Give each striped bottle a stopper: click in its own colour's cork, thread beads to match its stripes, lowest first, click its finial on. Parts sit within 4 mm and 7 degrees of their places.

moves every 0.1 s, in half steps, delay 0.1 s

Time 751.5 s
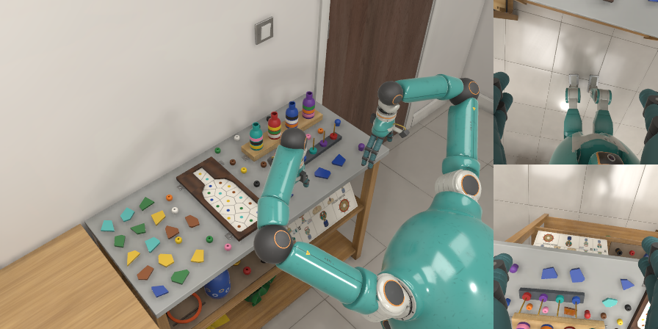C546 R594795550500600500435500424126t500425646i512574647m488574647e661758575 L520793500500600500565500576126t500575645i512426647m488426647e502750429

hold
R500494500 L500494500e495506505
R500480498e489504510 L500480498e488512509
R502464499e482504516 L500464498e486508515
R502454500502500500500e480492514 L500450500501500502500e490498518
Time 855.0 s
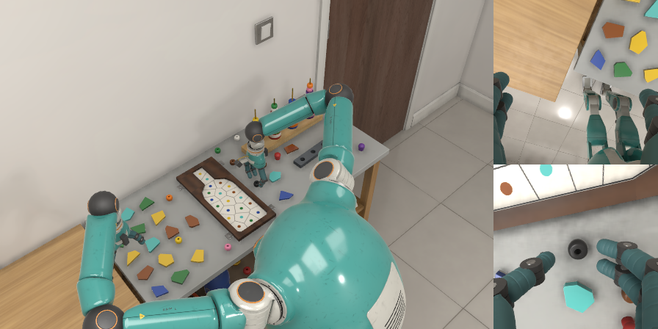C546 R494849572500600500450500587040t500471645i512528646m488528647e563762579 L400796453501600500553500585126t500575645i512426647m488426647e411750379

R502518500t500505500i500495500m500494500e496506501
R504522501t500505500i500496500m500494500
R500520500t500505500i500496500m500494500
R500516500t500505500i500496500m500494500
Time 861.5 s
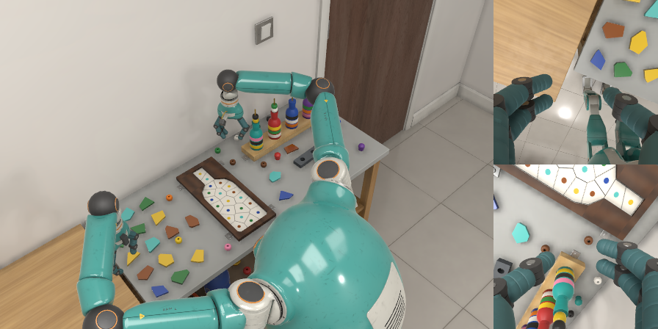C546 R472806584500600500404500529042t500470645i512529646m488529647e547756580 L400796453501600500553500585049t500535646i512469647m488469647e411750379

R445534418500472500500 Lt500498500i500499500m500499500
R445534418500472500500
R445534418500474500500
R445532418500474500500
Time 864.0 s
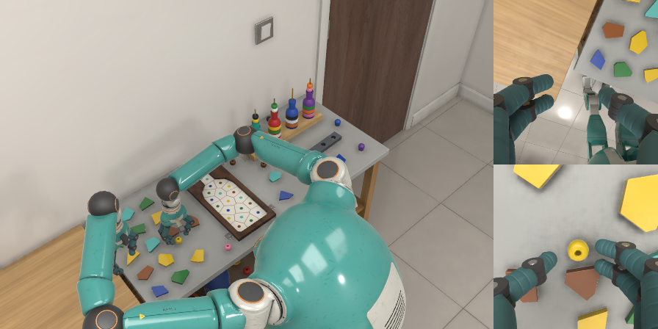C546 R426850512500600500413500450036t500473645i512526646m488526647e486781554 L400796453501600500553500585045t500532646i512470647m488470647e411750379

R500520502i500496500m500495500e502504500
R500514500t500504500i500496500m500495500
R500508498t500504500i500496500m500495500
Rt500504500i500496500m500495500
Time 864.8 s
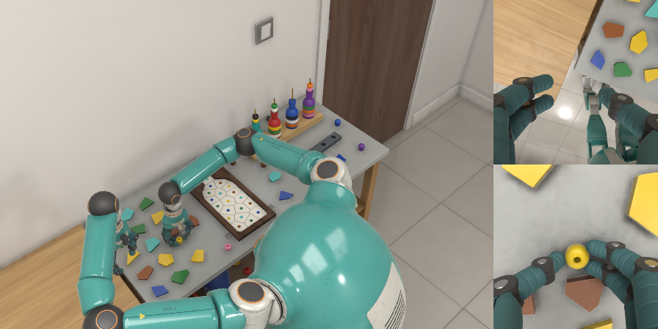C546 R426855512499600500413499451017t500482645i512518646m488515647e487783554 L400796453501600500553500585045t500532646i512470647m488470647e411750379

R500500500t500503499i500499500m500498499
R500494502t500508497i500496498m500495497
R500476502t500514495i500493497m500493496
R499456504t500511496
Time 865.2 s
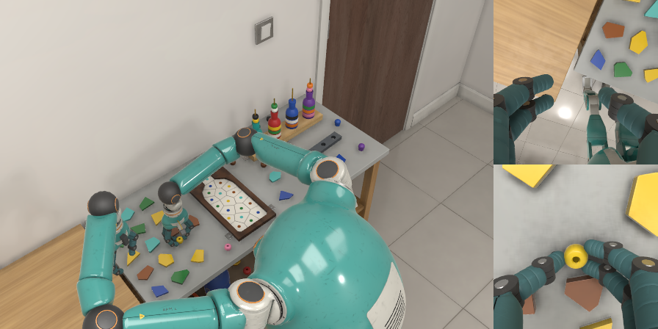C546 R426854512499600500413499451015t500482645i512516646m488513647e487783554 L400796453501600500553500585045t500532646i512470647m488470647e411750379

R501440513t500508497i500495498m500494498
R500428525i500494498
R501422539
R502420552
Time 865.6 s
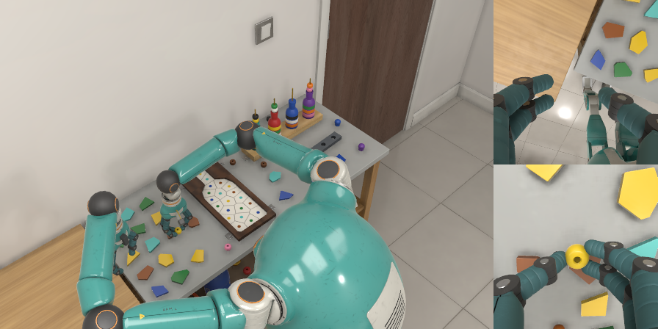C546 R426842515499600500413499451014t500484645i512516646m488513646e488776556 L400796453501600500553500585045t500532646i512470647m488470647e411750379

R501422558t500508497m500493498e524454522
R501422558i500493498e521454517
R501422558t500509497e518460512
R501422560m500493497e518462510
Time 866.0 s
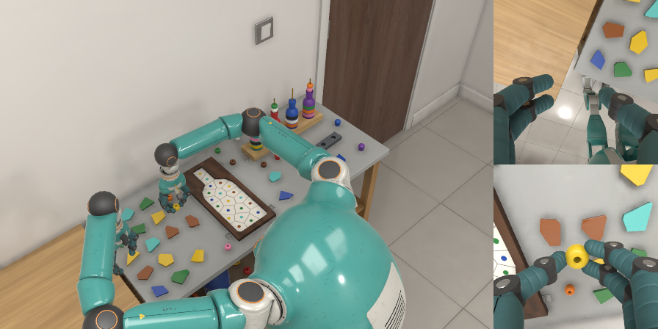C546 R426822529499600500413499451014t500484645i512516646m488513647e494765561 L400796453501600500553500585045t500532646i512470647m488470647e411750379

R503424558t500509496e517462508
R503424558i500492497m500492497
R501422558t500510496
R502428554
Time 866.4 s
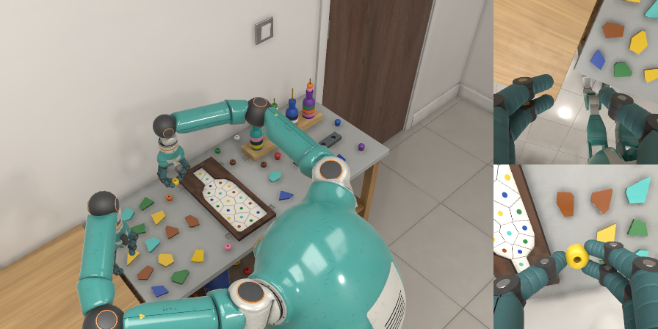C546 R426807540499600500413499451013t500484645i512516646m488513646e497759563 L400796453501600500553500585045t500532646i512470647m488470647e411750379

R503444542
R502464527
R499482514
R499494504500500500500t500511496i500491497
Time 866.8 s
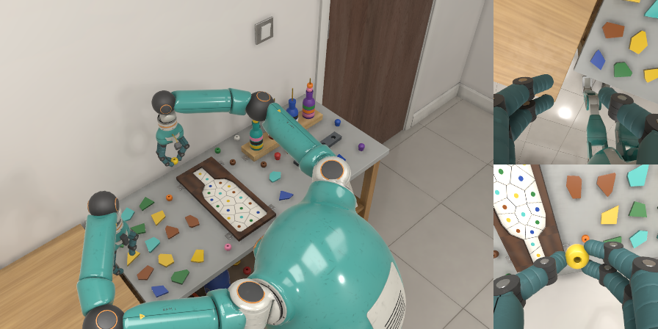C546 R427794550500600500413499451013t500484645i512516646m488513646e498753562 L400796453501600500553500585045t500532646i512470647m488470647e411750379

Rm500491497
hold
hold
hold
hold
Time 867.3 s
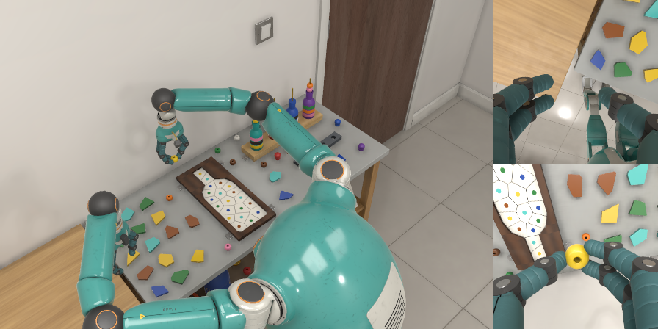C546 R427794550500600500413499451013t500484645i512516646m488513646e498753562 L400796453501600500553500585045t500532646i512470647m488470647e411750379

R500502500
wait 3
B500499500
B500497499
B499493498
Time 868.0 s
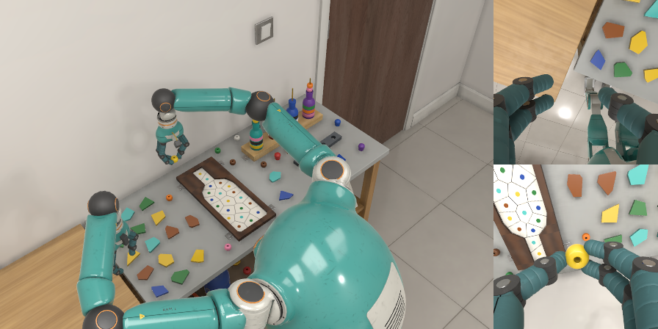C546 R427794550500600500413499451013t500484645i512516646m488513646e498753562 L400796453501600500553500585045t500532646i512470647m488470647e411750380

R500500502 B498490497
B498487497
B498483496
B497480495
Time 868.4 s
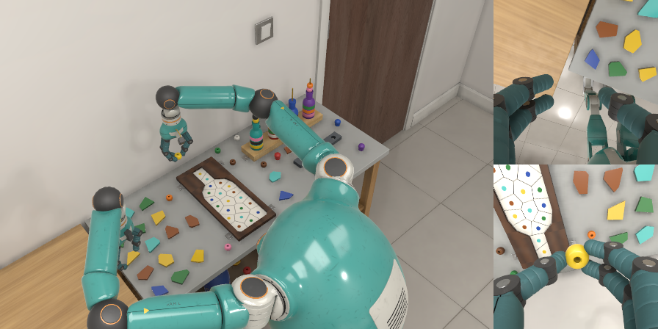C546 R430794554500600500412499452013t500484645i512516646m488513646e502753566 L403796457501600500554500584045t500532646i512470647m488470647e413750384

B497478494
B496475494
B496473493
B496470492
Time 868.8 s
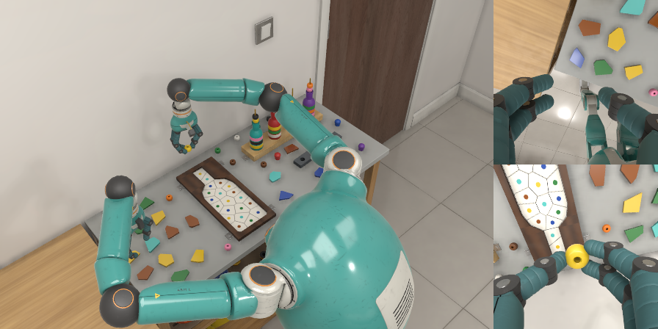C546 R439794565500600500412500453013t500484645i512516646m488513646e513753576 L411796468501600500555499583045t500532646i512470647m488470647e420750396

B495468492
B495466492
B495465491
B495464491
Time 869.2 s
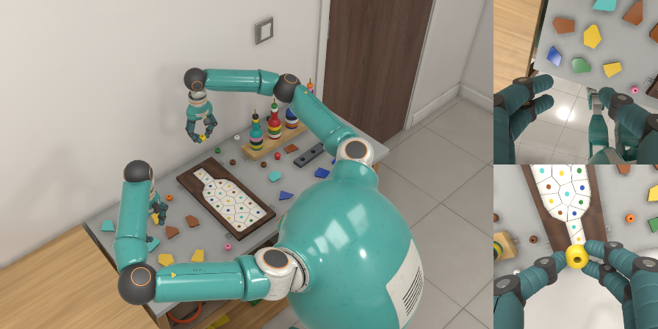C546 R452794578500600500410499456013t500484645i512516646m488513646e526753588 L421796483501600500558500582045t500532646i512470647m488470647e429750411

B494463491
B494462490
B494462490
B494462490
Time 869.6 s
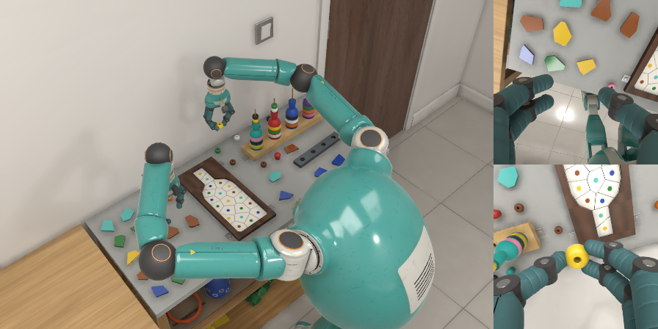C546 R467794593499600500409499458013t500484645i512516646m488513646e542753601 L433796499501600500560500580045t500532646i512470647m488470647e439750427

B494462490
B495462490
B495463491
B495465491
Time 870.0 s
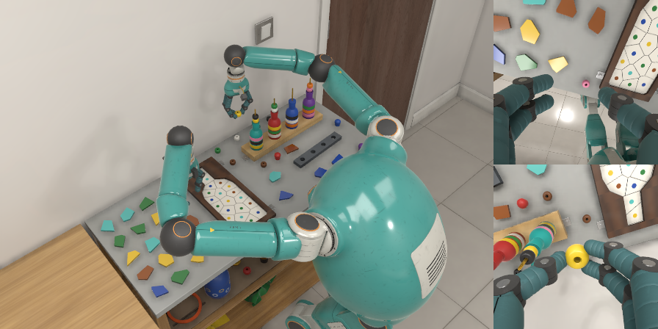C546 R481794606499600500408499461013t500484645i512516646m488513646e554753611 L445796513501600500562500578045t500532646i512470647m488470647e447750439

B495466491
B495468492
B495470493
B496472493
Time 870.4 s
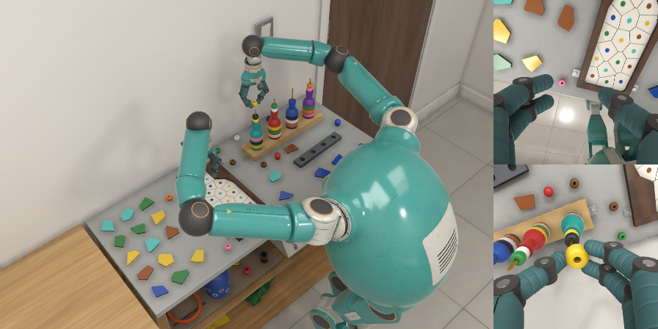C546 R496794619499600500407499463013t500484645i512516646m488513646e568753622 L456796527501600500564500577045t500532646i512470647m488470647e457750453

B496474493
B497476494
B497479495
B497483495
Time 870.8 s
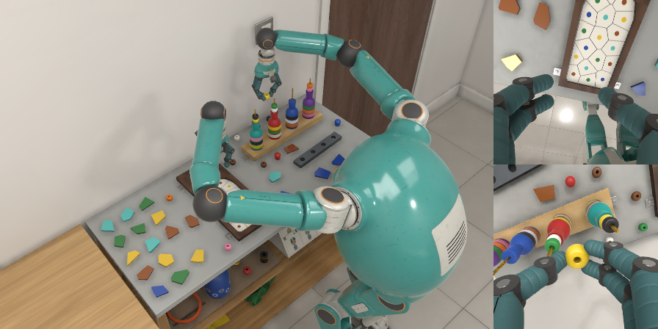C546 R507794629499600500406499465013t500484645i512516646m488513646e580753630 L466796537501600500566500575045t500532646i512470647m488470647e465750463

B498486496
B499489497
B499492498
hold
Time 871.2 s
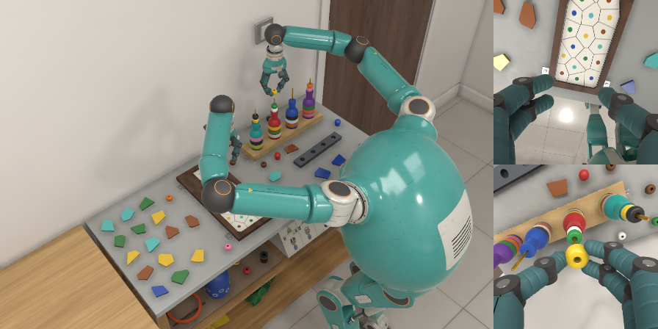C546 R514794635499600500406499466013t500484645i512516646m488513646e586753634 L471796543501600500567500574045t500532646i512470647m488470647e469750469

hold
hold
hold
hold
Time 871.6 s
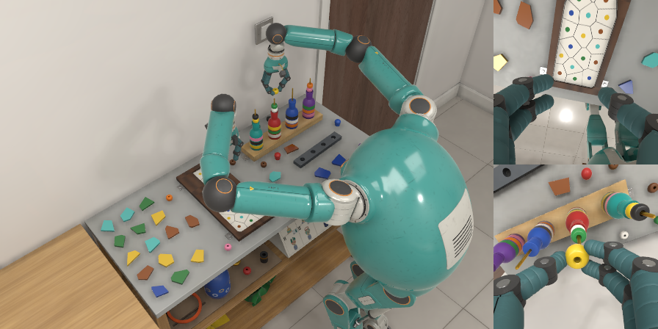C546 R514794635499600500406499467013t500484645i512516646m488513646e587753635 L472796544501600500567500574045t500532646i512470647m488470647e470750470

R497514503
R491528502
R493532503
R498530501
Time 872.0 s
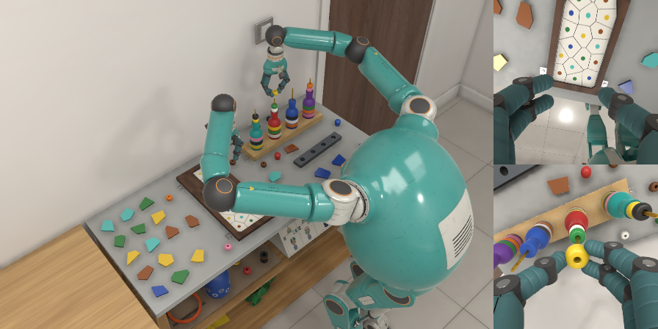C546 R513797636499600500406499467013t500484645i512516646m488513646e587755635 L472796544501600500567500574045t500532646i512470647m488470647e470750470

R500528500
R500526500
R500530500
R500534500
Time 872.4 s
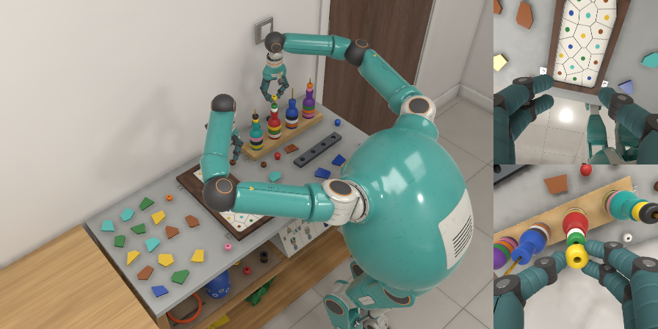C546 R513803636499600500406499466013t500484645i512516646m488513646e587758636 L472796544501600500567500574045t500532646i512470647m488470647e470750470

R500522500
hold
hold
R500502502t500508497i500493497m500494497 L498512489500492500500t500499500i500501500m500501500
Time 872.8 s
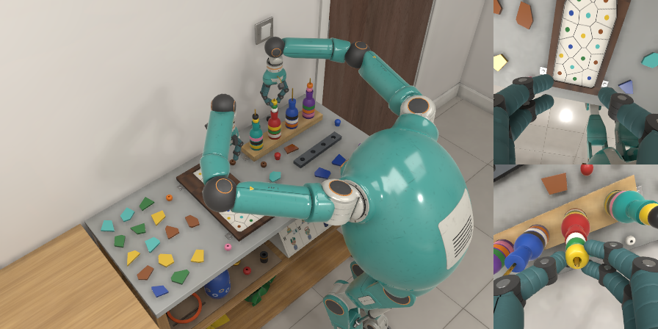C546 R513807636499600500406499466013t500484645i512516646m488513646e587760637 L472796544501600500567500574045t500532646i512470647m488470647e470750470

Rt500503499i500498499m500498499 L497524477500484500500t500495499i500503499m500503499
Rt500499500i500501500m500501500 L494538462500476500500t500499500i500501500m500501500
R500498500t500498500i500502500m500502500 L494548454500470500500
R500480500t500497500i500503500m500503500 L493552449500466500500t500501500
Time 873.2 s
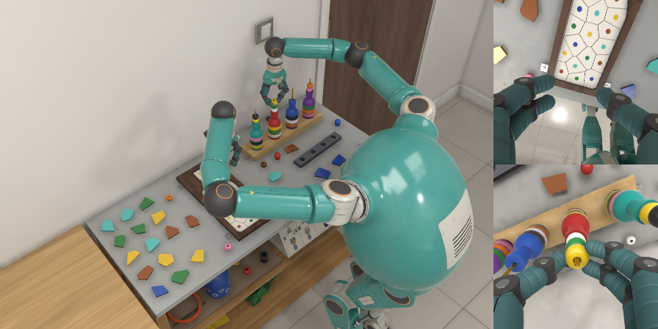C546 R513808636499600500406499466015t500483645i512517646m488513646e587760637 L472801539501600500558500581041t500529645i512471646m488471646e470752464

R504456499t500496500i500504500m500504500 L494552447500466500500
R519432498t500488500i500512500m500515500 L496552448500466500500
R537420498t500488500m500515500e526458504 L496552448500466502500
R563434496e554460515 L494552447500466502500
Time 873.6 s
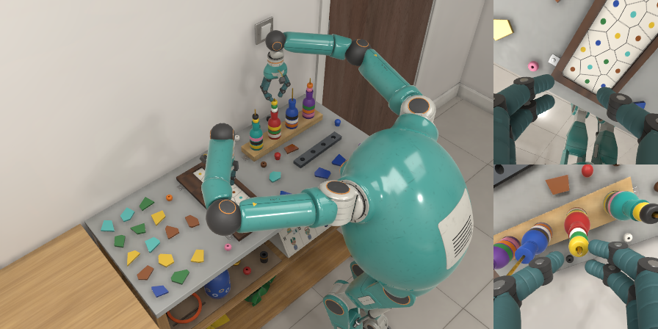C546 R516796636499600500406499466032t500475645i512525646m488522646e590754637 L470814526500600500532500595042t500530645i512471647m488471647e474755449

R585460495 L493552449500466500500
R597484496t500498500 L495552450500466500500
R599506496 L496554448500466500500
R597512496 L494554447500466500500
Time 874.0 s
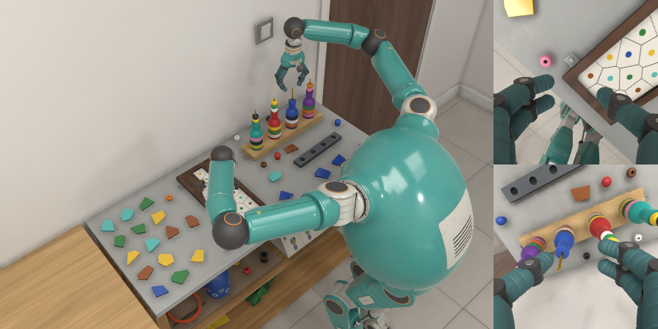C546 R532789635499600500406499467045t500469645i512530646m488531646e604751641 L469824516500600500510500600042t500530645i512471647m488471647e477755442

R591516496 L493560451500468500500
R560526497 L494574464500476502500
R527534498 L497584477500484502500
R506524499 L498572489
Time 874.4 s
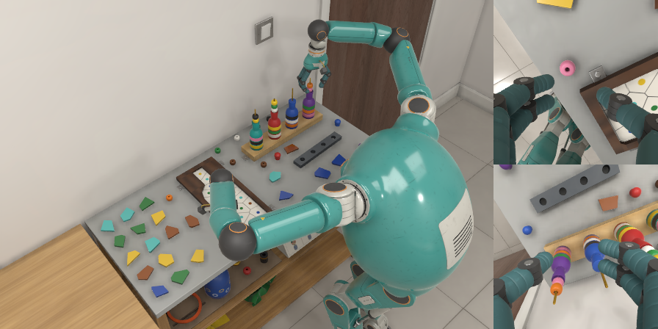C546 R551793634499600500406499467045t500468645i512530646m488531646e622753644 L468838506500600500486500599042t500530645i512471647m488471647e481756435

R502508500500500498500 L497548497500498500500
L500524500
hold
hold
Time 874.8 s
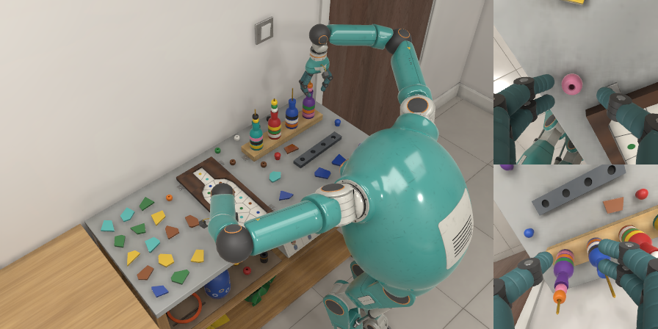C546 R552796634500600500406500467045t500468645i512530646m488531646e624754645 L468850504500600500483500599042t500530645i512471647m488471647e479760437

R498500500
hold
hold
hold
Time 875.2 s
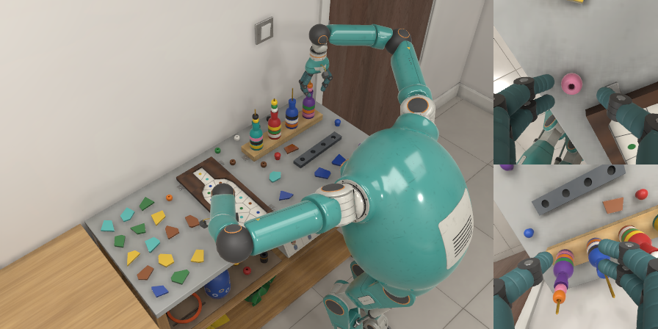C546 R551796634500600500406500467045t500468645i512530646m488531646e623754645 L468850504500600500483500599042t500530645i512471647m488471647e479760437

R498498500
hold
R500500500
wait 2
L498506500t500495500i500505500m500505500
L498512500
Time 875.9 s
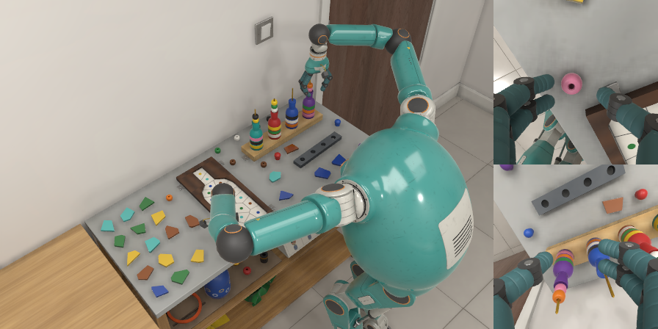C546 R551796634500600500406500466045t500468645i512530646m488531646e623754645 L468850504500600500483500599042t500530645i512471647m488471647e479760437

L499518498i500505500m500505500
L499520498t500495500i500505500m500505500
L500518498t500495500i500505500m500505500
L500514500i500505500m500505500
